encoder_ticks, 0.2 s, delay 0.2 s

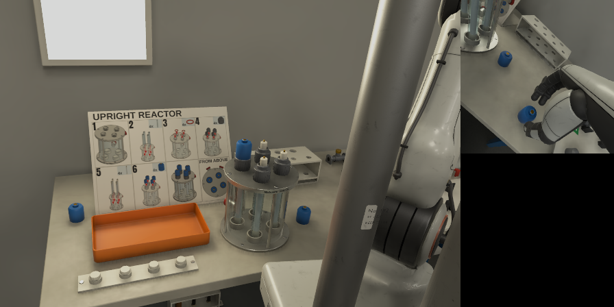R joints 48 11 135 51 46 -135, 421 -206 67, 0 0 -100, 93 38 0, 52, tips 22 30 177, 34 103 178, 8 104 178, -14 57 94, -30 55 85. Torso joints 494. Base. Camera -405 374 642, 89 -16 -42, -15 -99 7
2598,2170,3580,2628,2571,517,52,22,30,177,34,103,178,8,104,178,-14,57,94,-30,55,85,494,0,0,2048

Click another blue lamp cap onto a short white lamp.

2596,2219,3583,2697,2545,448,52,22,30,177,34,103,178,8,104,178,-14,57,93,-30,55,85,494,0,0,2048
